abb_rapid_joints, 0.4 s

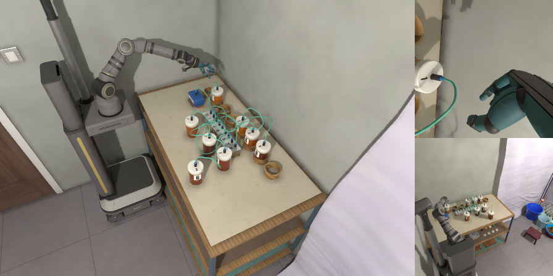R joints -28 44 -49 80 -116 -14 90, 689 -104 268, 36 -63 -69, 90 42 8, 18, tips 13 18 104, 13 61 105, 5 36 62. Torso joints 566. Base. Camera 58 -1353 1187, 30 61 -73, 90 -43 0
MoveAbsJ [-27.6,43.7,-49.4,80.1,-115.9,-14.0,90.2], vmax, fine, tool0;
g_MoveTo 17.9;
Set_thumb [12.5,18.3,104.2];
Set_index [12.5,61.2,105.5];
Set_middle [5.5,36.4,62.2];
Set_torso [566.5];
Set_base [0.0,0.0,0.0];

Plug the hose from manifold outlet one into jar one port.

MoveAbsJ [-4.7,36.3,-30.6,86.3,-98.6,-14.8,54.1], vmax, fine, tool0;
g_MoveTo 18.3;
Set_thumb [12.3,18.4,104.2];
Set_index [12.5,60.9,104.7];
Set_middle [5.4,36.6,61.9];
